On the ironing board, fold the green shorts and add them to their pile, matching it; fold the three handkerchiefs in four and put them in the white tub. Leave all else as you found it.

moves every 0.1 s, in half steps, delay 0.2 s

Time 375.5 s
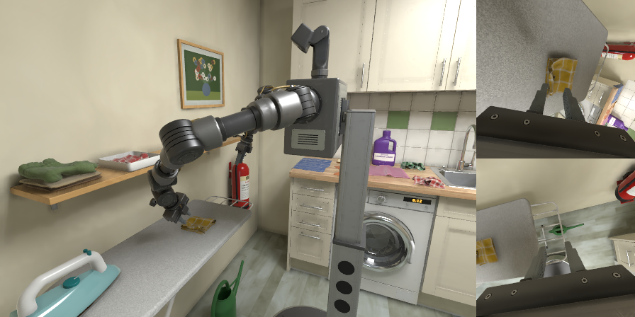C513 R499589598468594511542504591036e542493639 L445623494521577560535437569030e463526417

L521492544473498514506
L519494541474498511500
L518496539474498511500
L518498539474498511500
L518500539474498511500
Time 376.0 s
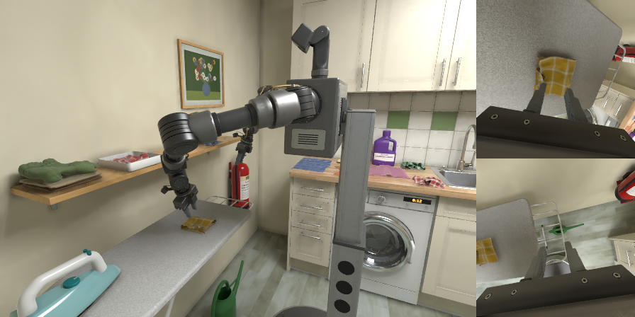C513 R499589598468594511542504591036e542493639 L450620506511591540539459582036e457522431

L519502541476498512500
L522506541478498511503
L522514541478498511500
L520522539478498511500
L518530532477498509500e513510601
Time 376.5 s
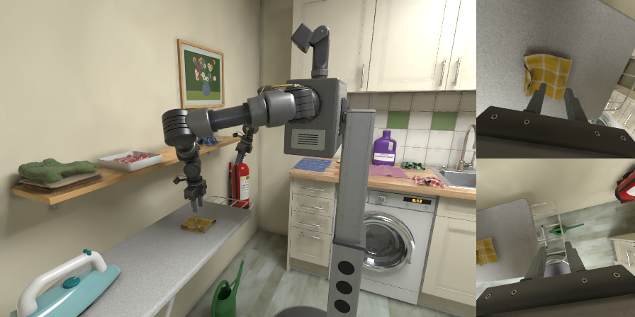C513 R499589598468594511542504591036e542493639 L455621517501598519541483590036e454521454

L511536522480498509500
L506548513487500506500
L503556505
L500538500
hold
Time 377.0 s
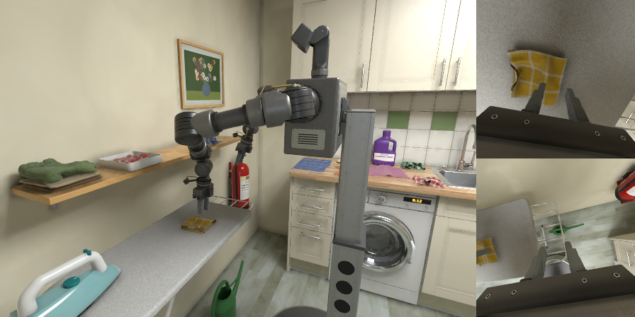C513 R499589598468594511542504591036e542493639 L458632524493600502540501592039e458528473

L500500497
L502500499
L501502502
L500510500
L499520498
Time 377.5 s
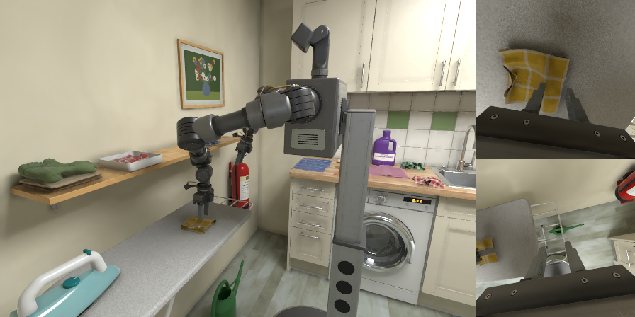C513 R499589598468594511542504591036e542493639 L458635523493600503540500592039e459529473

L498524497
L499522498
L500516497
L500510497500500500497
L499506498
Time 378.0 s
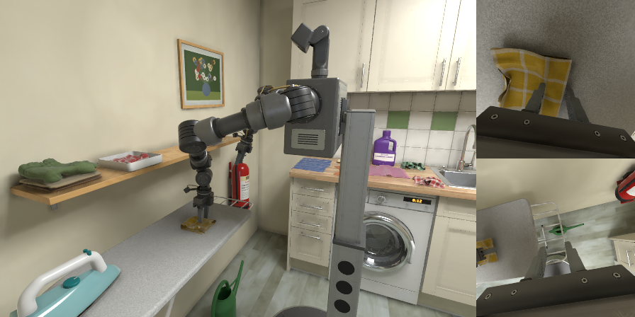C513 R499589598468594511542504591036e542493639 L458640523493600502540500592039e460533474

L499502498500500500493
hold
L499502498502500499494
L498502497
L500502497500500500496
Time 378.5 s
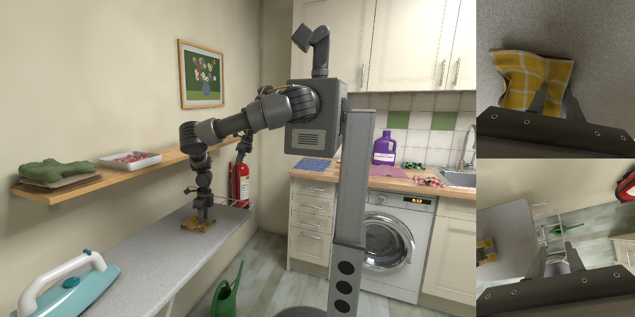C513 R499589598468594511542504591036e542493639 L457641522493600502540501592027e460533473

L500502497
L499502498500500500496
L498502497
L498502494500500500495
L497502492
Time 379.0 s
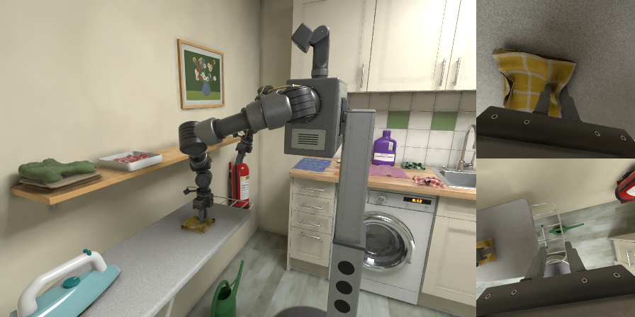C513 R499589598468594511542504591036e542493639 L457641522494600502540500592019e460533473

L496502491500500500493
L495502489500500500493
L495502489
L496502491500500500495
hold
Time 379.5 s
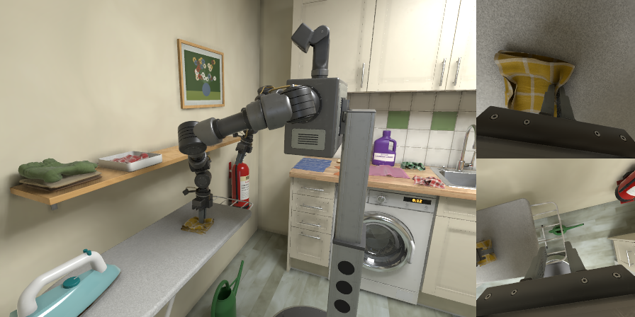C513 R499589598468594511542504591036e542493639 L457641521494600503540500592007e459533471

hold
hold
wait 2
L500482497500500503500
L499458496499500506500
L499444496
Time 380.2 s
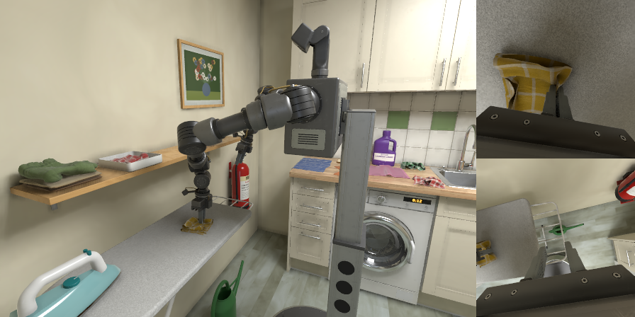C513 R499589598468594511542504591036e542493639 L456639520493600503540500592002e459532470

L498438494501500504500e486452490
L497432492500504507500
L495424486500508510500
L491416480501510509500
L487412475501512509500
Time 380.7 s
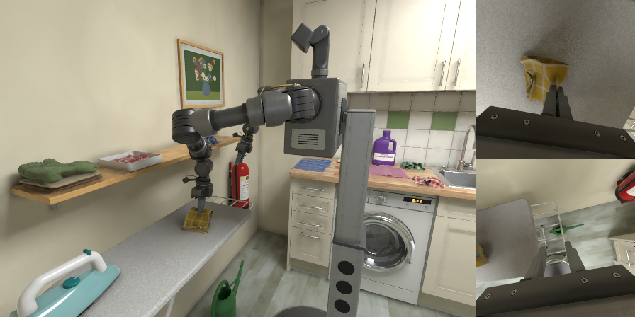C513 R499589598468594511542504591036e542493639 L456622518486599503543503590002e455519466

L486406470503512510500
L487408468501510512500
L485410469500510510500
L485416469500512510500e500434458
L485422472498522511500e504434458
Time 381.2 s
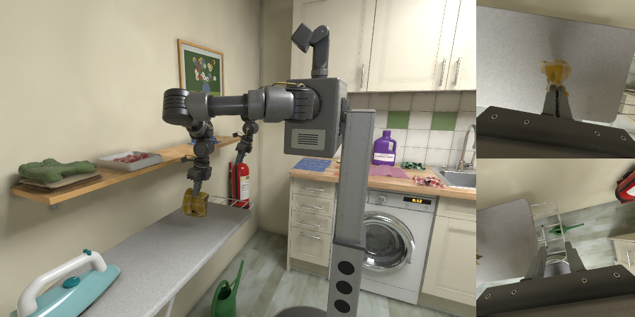C513 R499589598468594511542504591036e542493639 L452598510477597507551506586002e453501454

L485426472496530512500
L483428473494532512500
L484432474494534512500
L484436474494534512500
L482436474495534513500
